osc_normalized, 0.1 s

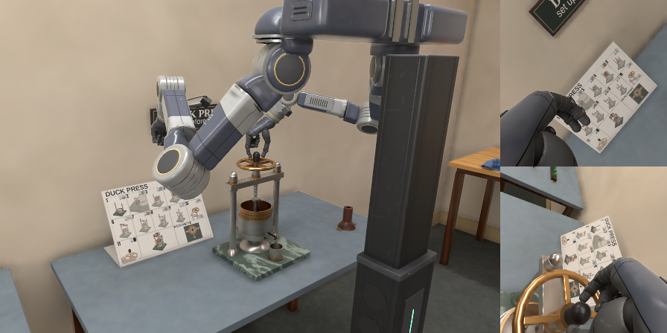R 508 -83 396, 0 0 -100, 51 86 0, 18, tips 15 24 124, 15 71 126, 7 44 72, -10 40 64, -22 40 57. L 498 262 447, 1 0 -100, -96 29 -1, 54, tips 15 -12 124, 24 -82 125, 6 -81 125, -10 -40 66, -21 -39 59. Base. Camera -518 770 740, 75 -60 -28, -62 -78 2

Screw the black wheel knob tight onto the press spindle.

[0.000, 0.000, 0.000, 0.001, -0.002, 0.299, 0.62, 0.000, 0.000, 0.000, 0.000, 0.000, 0.000, 0.000, 0.000, 0.000, 0.000, 0.000, 0.000, 0.000, 0.000, 0.000, 0.000, 0.000, 0.000, 0.000, 0.000, 0.000, -0.13, 0.000, 0.000, 0.000, 0.000, 0.000, 0.000, 0.000, 0.000, 0.000, 0.000, 0.000, 0.000, 0.000, 0.000, 0.000, 0.000, 0.000, 0.000]
